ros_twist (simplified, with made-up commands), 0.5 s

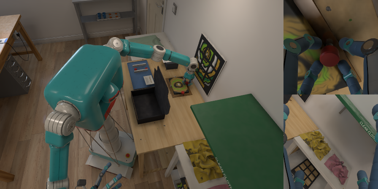R 338 -414 386, 57 82 -10, 82 -58 -5, 126, tips 0 -73 123, 72 0 123, 0 72 123, -72 0 123. L 558 507 34, 1 0 -100, 74 68 0, 36, tips 0 24 124, 25 0 123, 0 -25 123, -24 0 123. Base. Camera 453 -502 1058, -18 59 -78, 96 29 0

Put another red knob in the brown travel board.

right_twist: {linear: {x: 0.000, y: 0.000, z: 0.000}, angular: {x: 0.00, y: 0.00, z: 0.00}}
right_gripper: {position: 0.126}
right_thumb: {thumb_x: 0.000, thumb_y: 0.000, thumb_z: 0.000}
right_index: {index_x: 0.000, index_y: 0.000, index_z: 0.000}
right_middle: {middle_x: 0.000, middle_y: 0.000, middle_z: 0.000}
right_ring: {ring_x: 0.000, ring_y: 0.000, ring_z: 0.000}
left_twist: {linear: {x: -0.010, y: 0.004, z: 0.042}, angular: {x: 0.01, y: -0.01, z: 0.01}}
left_gripper: {position: 0.037}
left_thumb: {thumb_x: 0.000, thumb_y: 0.000, thumb_z: -0.002}
left_index: {index_x: -0.002, index_y: 0.000, index_z: 0.000}
left_middle: {middle_x: 0.000, middle_y: 0.003, middle_z: 0.000}
left_ring: {ring_x: 0.000, ring_y: 0.000, ring_z: 0.000}
cmd_vel: {linear: {x: 0.000, y: 0.000}, angular: {z: 0.000}}
